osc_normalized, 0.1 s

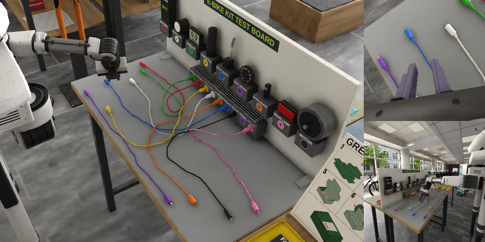R 615 297 96, 19 46 -87, 93 -36 1, 25. Base. Camera 141 -952 1036, 40 63 -67, 84 -54 0

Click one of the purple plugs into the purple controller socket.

[-0.108, 0.078, -0.030, 0.004, 0.003, 0.112, 0.54, 0.000, 0.000, 0.000]
